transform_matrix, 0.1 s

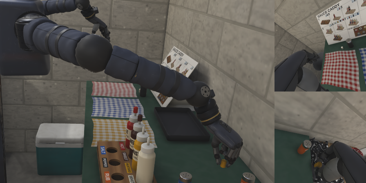R 576 -634 138, 1 0 -100, 72 -70 0, 3, tips 15 34 124, 16 59 125, 7 45 63, -10 43 56, -22 42 51. L 431 375 302, 0 0 -100, -94 -34 0, 96, tips 15 12 123, 21 -106 124, 4 -106 125, -13 -107 122, -28 -104 102. Base. Camera 33 -1267 605, 35 88 -33, 94 -34 9
right matrix: 0.696 0.718 0.006 0.576 0.718 -0.696 0.000 -0.634 0.004 0.004 -1.000 0.138; gripper: 0.003; thumb: 0.015 0.034 0.124; index: 0.016 0.059 0.125; middle: 0.007 0.045 0.063; ring: -0.010 0.043 0.056; little: -0.022 0.042 0.051
left matrix: 0.338 -0.941 0.001 0.431 -0.941 -0.338 -0.003 0.375 0.003 0.001 -1.000 0.302; gripper: 0.096; thumb: 0.015 0.012 0.123; index: 0.021 -0.106 0.124; middle: 0.004 -0.106 0.125; ring: -0.013 -0.107 0.122; little: -0.028 -0.104 0.102
base: 0.000 0.000 0.000

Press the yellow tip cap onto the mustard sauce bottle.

right matrix: 0.677 0.736 -0.003 0.559 0.736 -0.677 -0.002 -0.621 -0.004 -0.001 -1.000 0.169; gripper: 0.000; thumb: 0.016 0.049 0.118; index: 0.018 0.044 0.119; ring: -0.011 0.043 0.055; little: -0.021 0.041 0.051
left matrix: 0.338 -0.941 0.001 0.430 -0.941 -0.338 -0.003 0.375 0.004 0.000 -1.000 0.302
